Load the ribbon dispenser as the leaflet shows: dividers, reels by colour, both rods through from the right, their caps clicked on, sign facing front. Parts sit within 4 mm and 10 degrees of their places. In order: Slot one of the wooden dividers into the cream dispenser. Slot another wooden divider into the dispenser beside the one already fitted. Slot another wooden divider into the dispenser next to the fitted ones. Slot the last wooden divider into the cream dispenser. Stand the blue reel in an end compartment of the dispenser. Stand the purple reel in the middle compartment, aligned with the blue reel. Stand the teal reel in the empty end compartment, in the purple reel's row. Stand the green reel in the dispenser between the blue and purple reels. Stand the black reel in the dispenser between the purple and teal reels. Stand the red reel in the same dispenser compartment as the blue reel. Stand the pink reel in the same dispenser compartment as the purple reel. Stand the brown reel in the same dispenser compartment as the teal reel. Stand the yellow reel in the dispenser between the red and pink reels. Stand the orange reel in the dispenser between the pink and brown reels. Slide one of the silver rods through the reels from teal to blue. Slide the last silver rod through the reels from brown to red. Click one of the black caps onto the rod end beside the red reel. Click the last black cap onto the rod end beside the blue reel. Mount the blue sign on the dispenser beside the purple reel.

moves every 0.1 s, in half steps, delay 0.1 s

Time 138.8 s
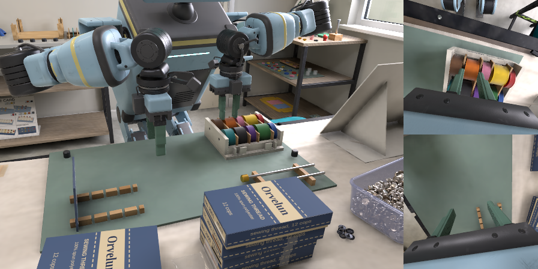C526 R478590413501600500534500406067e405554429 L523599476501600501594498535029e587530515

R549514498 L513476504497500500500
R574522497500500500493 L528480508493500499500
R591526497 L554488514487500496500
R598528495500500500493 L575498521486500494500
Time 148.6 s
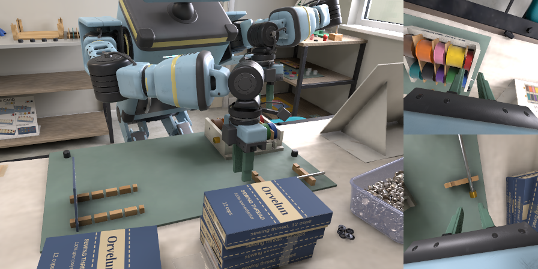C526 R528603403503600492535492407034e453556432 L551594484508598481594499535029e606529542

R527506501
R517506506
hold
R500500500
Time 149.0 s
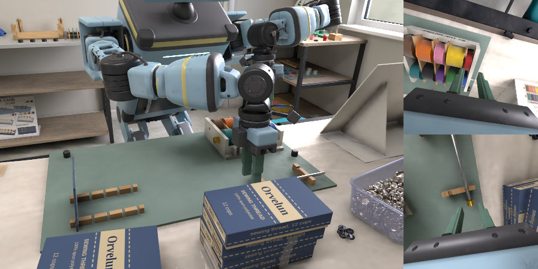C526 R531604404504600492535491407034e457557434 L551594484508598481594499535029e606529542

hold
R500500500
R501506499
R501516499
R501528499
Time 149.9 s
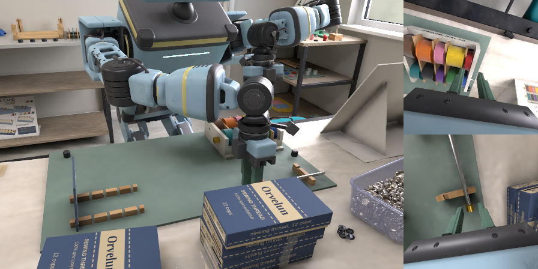C526 R532612403504600492535491407028e457560434 L551594484508598481594499535029e606529542

R500506500
hold
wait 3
R500490500
R499476501
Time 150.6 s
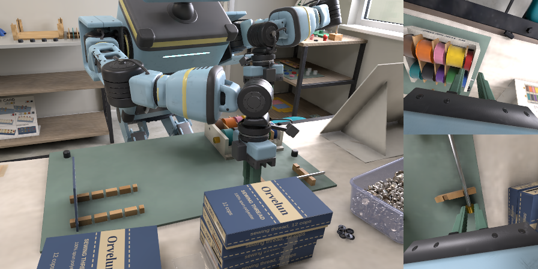C526 R532612403504600492535491407017e457560434 L551594484508598481594499535029e606529542

R496458501
R484450501
R463460506501500499500
R441480509503500500500
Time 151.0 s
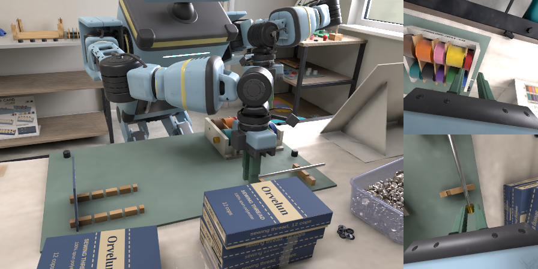C526 R529603404504600491535491407017e453556432 L551594484508598481594499535029e606529542

R417492510504500501500
R402498513504500501500
R395500514504500501500
R394500516507500501500
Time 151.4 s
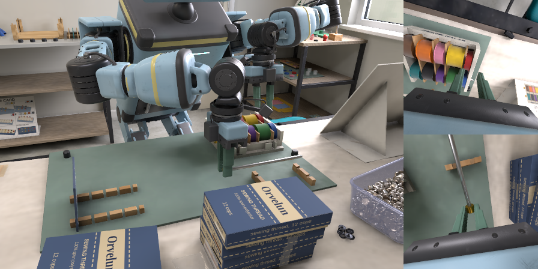C526 R514602406503600493535492407017e438557428 L551595484508598481594499535029e606529542

R395500517
R395500514506500503500
R394500516
R397500519504500501500
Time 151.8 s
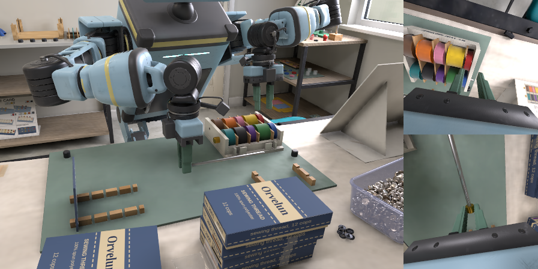C526 R488602409502600497535496406017e410558428 L551594484508598481594499535029e606529542

R408502530504500501500e411496521
R421504545504500501500
R438504565
R454508584
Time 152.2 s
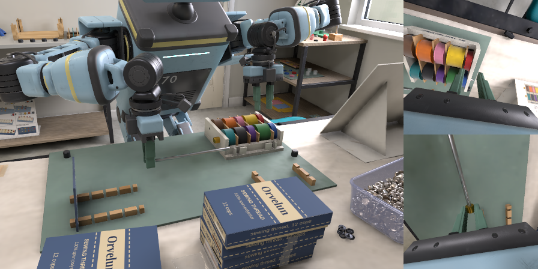C526 R471603415501600498535498406017e395558431 L551595484508598481594499535029e606529542

R464510593
R468510598
R471510598503500500500e469496517
R473510589
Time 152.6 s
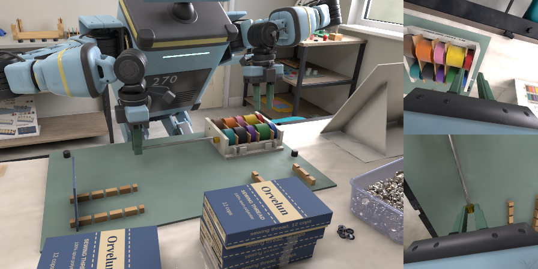C526 R461605437501600498535498406017e383559437 L551594484508598481594499535029e606529542

R483508571
R493506550
R507506530
R517506517
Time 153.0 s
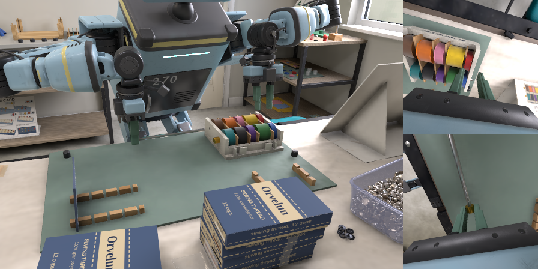C526 R457606450501600499535499406017e381559438 L551594484508598481594499535029e606529542

R513504507
hold
hold
R506498500
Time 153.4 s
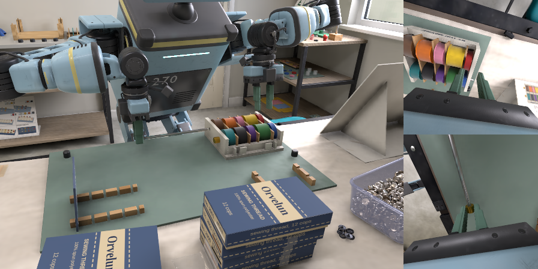C526 R459607452501600500535499406017e384560436 L551594484508598481594499535029e606529542

R511496500
R513496501
R511498503
R508498503
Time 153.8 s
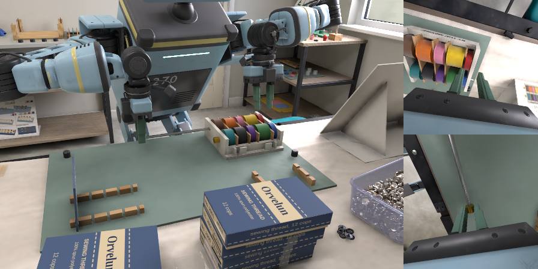C526 R461607453501600500535499406017e387560435 L551594484508598481594499535029e606529542

hold
R500500500
hold
R501500501
R509500506
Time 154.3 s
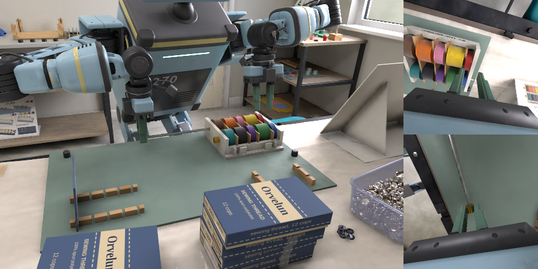C526 R462607453501600500535499406017e387560435 L551594484508598481594499535029e606529542

R518500507
R535500513
R551502520
R567502527e583498473
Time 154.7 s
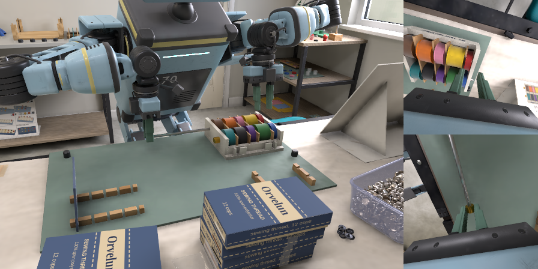C526 R469607455500600499535499406017e396561431 L550594484508598481594499535029e606529542

R578500529e596496474
R585498531e605502480
R588498531e606502487
R584500529e599498494
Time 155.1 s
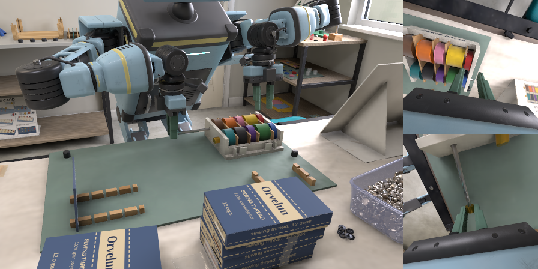C526 R487607462500600500535500406017e419560427 L551594484508598481594499535029e606529542

R575500527
R561498521
R545498517
R533500513
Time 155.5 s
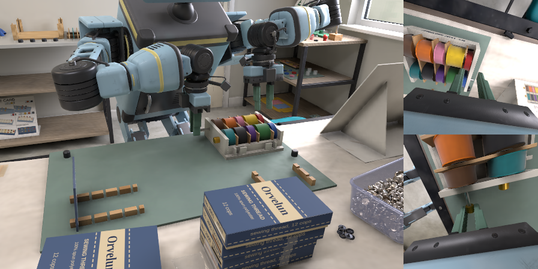C526 R500607467500600499535499406017e434560427 L551594484508598481594499535029e606529542

R527500510
R525500508
R523500508
R514500506
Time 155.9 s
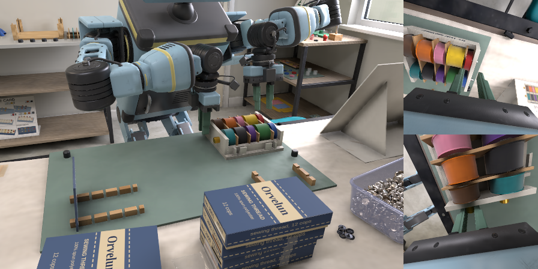C526 R506607469500600500535499406017e441560428 L551594484508598481594499535029e606529542

hold
hold
hold
R501500501500502500513
hold
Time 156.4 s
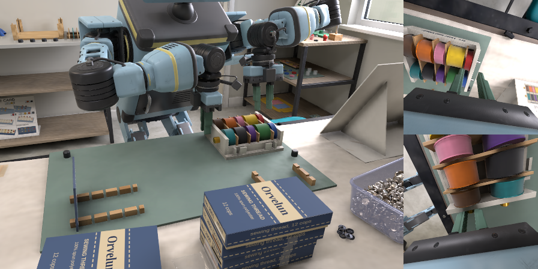C526 R506607469500600499535499406017e441560429 L550594484508598481594499535029e606530542

R500500500
hold
R497498497 L500500500500500500506
R489496494 L503500494497504500500
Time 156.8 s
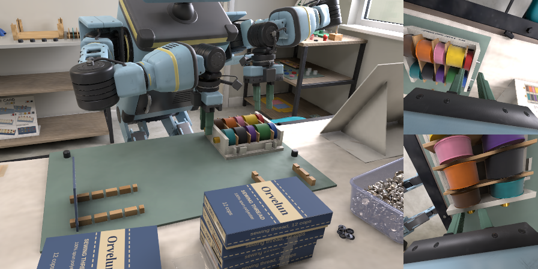C526 R506607469500600499534499406030e441560429 L551594484508598481594499535029e606530542

R477494492501498499470 L506500489494508500500
R473492490501498496500 L511502477489516500500
R475490489504500490500 L515504465484524501500
R480486489507500482500 L520504460480528503500
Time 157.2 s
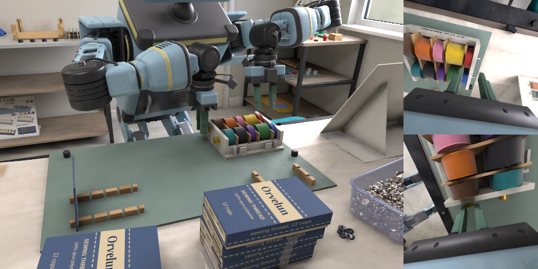C526 R502606467503600500535499406008e433561427 L552595480506597475596501526035e608532544

R486482489510500473500 L521502456479530501500
R489480489510500467500 L522504455479530501500e516520527
R487480487513500465500 L522504455477530503500
R487480487513500465500 L522504455477530503500
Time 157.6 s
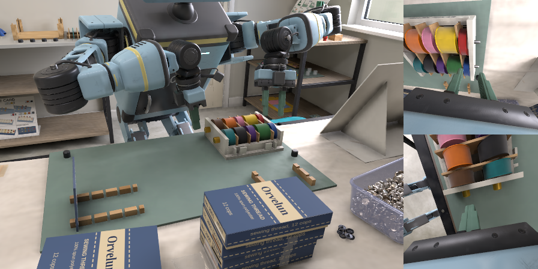C526 R499602465524597508535499406000e415564427 L557596471497592460600505504035e611538550

R489482489513500467500 L522504455477530503500
R493486490511500475500 L522504455476532501500
R494490494508500480500 L522502455477532500500
R497494497 L522502455479530501500
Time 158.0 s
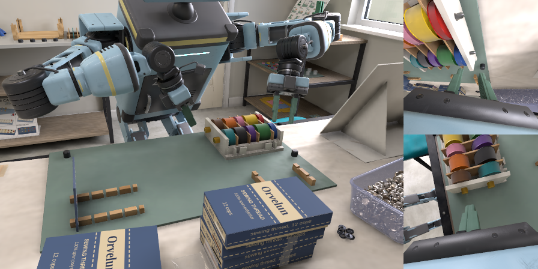C526 R496598463544588516535500406000e400568430 L562597461484583447598505479035e613544554

R499496499501500496500 L521504456477530503500
L518506459480530503500
R500502500 L517504463482526501500e500518494
L513502473486518500500
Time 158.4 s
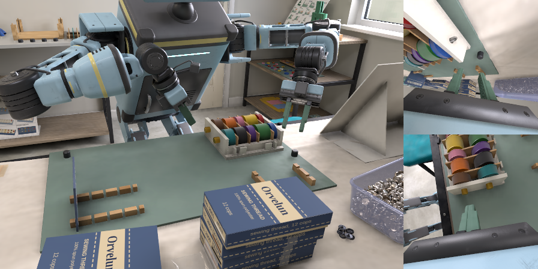C526 R496597463547586517535500406000e399568431 L566597451470575441590503457035e614550554

L508500483492510500500
L504500493496506501500
hold
L500500500
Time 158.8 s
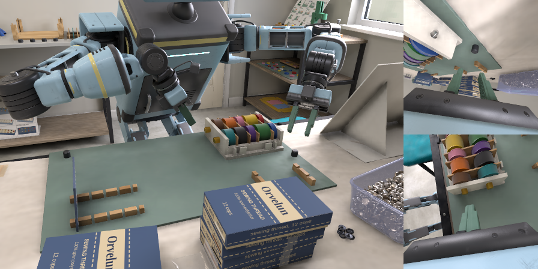C526 R496597463547587517535500406000e399568431 L568597448465571439587500450035e614551554

hold
hold
hold
L500512500
L499524501
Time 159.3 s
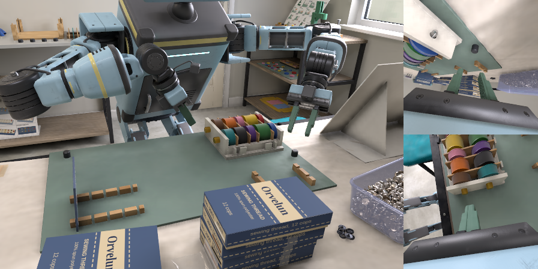C526 R496597463547587517535500406000e399568431 L568598448465571439587500450035e614552553

L499542501
L497552500
L499552499
L500544500e500512497
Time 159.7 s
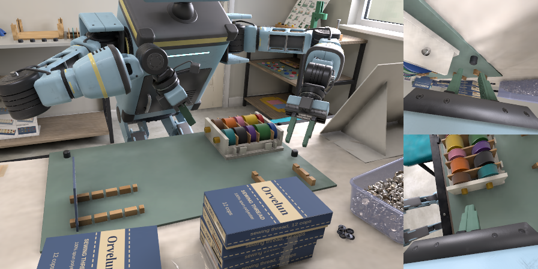C526 R496597463547587517535500406000e399568431 L567608448465571439587500450035e614556553

Re496492499 L501530501
L500516500500500500464
L500508500
L500504500
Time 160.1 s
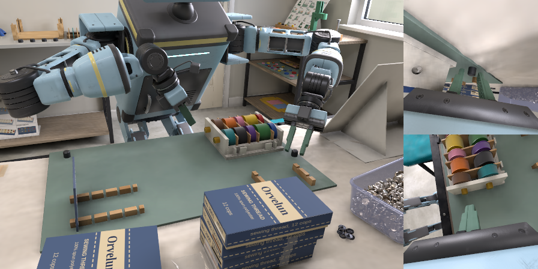C526 R496597463547587517535500406000e398567431 L567613448465571439587501450023e614557552

hold
hold
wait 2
R501512507 L500494500503496503500
R504526513 L500488500504492507500
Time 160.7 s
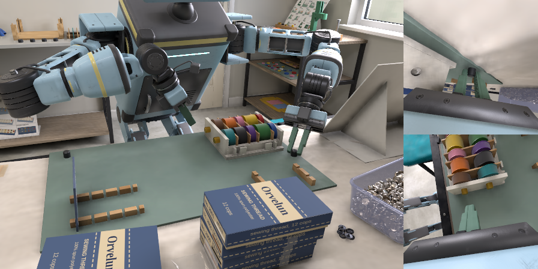C526 R496598463547587517535500406000e399567431 L567613448465571439587502451017e614557552

R511536517 L501476499509488511500
R518538521 L501466499514482517500
R524530518 L501458499517478523500
R527518513 L500456500518476524500
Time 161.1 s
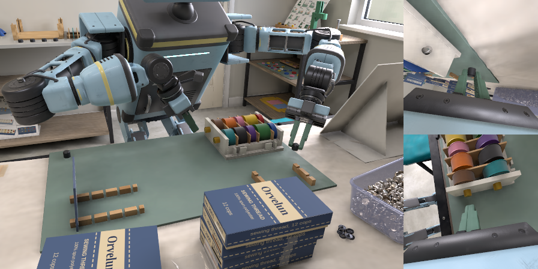C526 R500606467547587517535500406000e403572430 L567606448464572441592517464017e614554552

R518508507 L500454500518474524500
L499454499518474524500e499474499
R500500500 L500458503518476524500e497474497
L499464510518476524500
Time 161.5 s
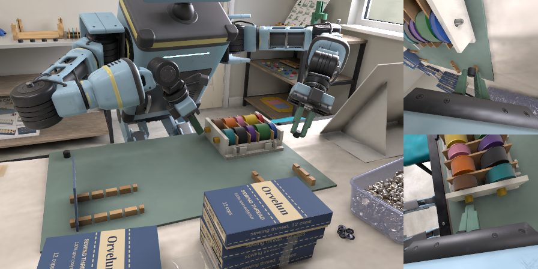C526 R502607468547587517535500406000e406573430 L567596448462574444592537485017e613550552

L497476520518476524500
L496488530518476524500
L494496540518474524500
L493502544520474523500
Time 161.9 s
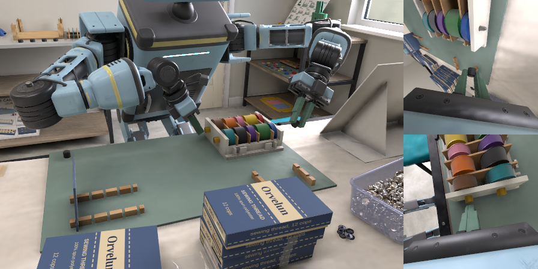C526 R502607468547587517535500406000e406573430 L566593454459574447584553509017e614548556

L494504545520476523500
L494502545518476524500
L494502545518476524500
L492502545518476524500e504498538
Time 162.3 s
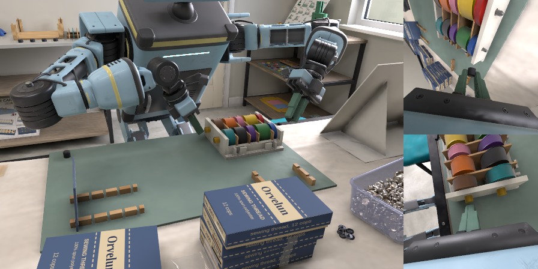C526 R502607468547586517535500406000e406573430 L565593464456574449570564532017e615549565

L492502545518476524500e503496540
L494502545518474524500
L494504545518474524500
L494504545517476523500
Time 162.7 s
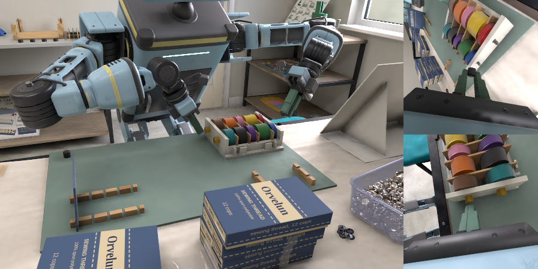C526 R502607468547586517535500406000e406573430 L563594474452572450549569553017e616549574

L494502545518476524500
L494502545520476523500
L493504544520476523500
L493504544518476524500
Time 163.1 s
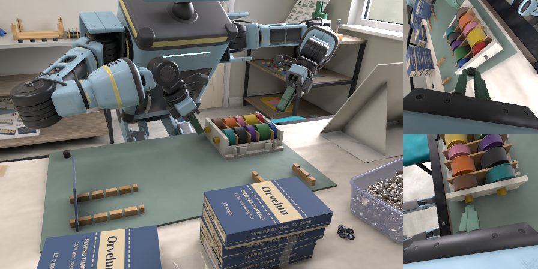C526 R502607468547586517535500406000e406573430 L562594483450571451529568568017e615550581

L494508540518474524500
L494512531518474524500
L493522516518476524500
L496530501518476524500
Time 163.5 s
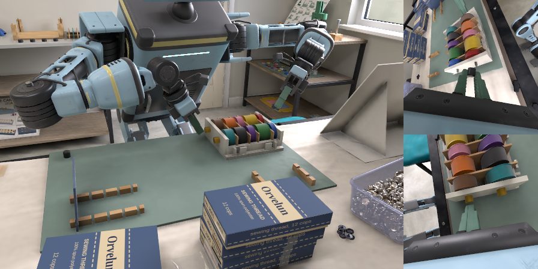C526 R502607468547586517535500406000e406573430 L560597490446568450500559581017e614553591

L496534493516476521500
L496534490516478518500
L493532490514482517500
L493528490511484514500
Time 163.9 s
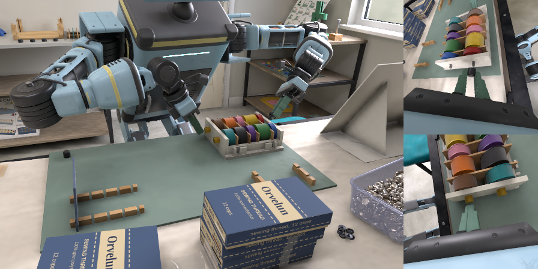C526 R502607468547587517535500406000e406573430 L559604489444566449478547585017e615555588

L493522496509488511500e503498492
L494514500506492508500
hold
L499502499501498501500
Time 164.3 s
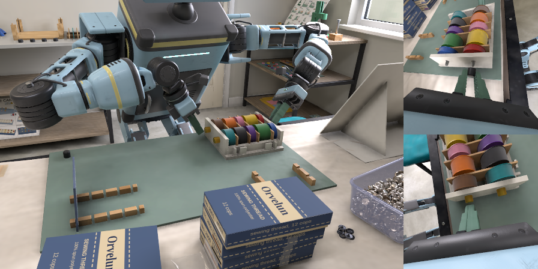C526 R502607468547587517535500406000e406573430 L558608488444565449469541586017e615555587

hold
L500500500
hold
R504500501 L496500499
R507500501 L492500497
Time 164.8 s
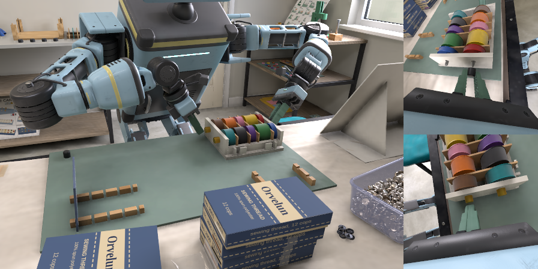C526 R502607468547587517535500406000e406573430 L558608488444565448469541586017e615555587

L487500496
R503500500 L487500496
L492500497
hold
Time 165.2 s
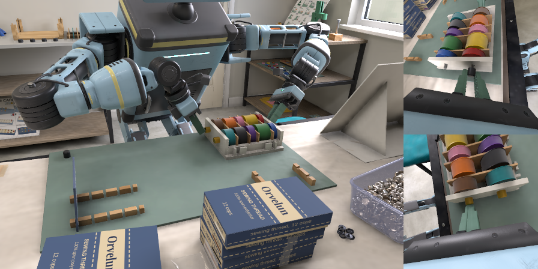C526 R503607468547587517535500406000e407573430 L556608487444565449469541586017e615555585

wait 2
L496500499
R501500501 L490500496
R504500501 L486500494
R508500503 L484500496
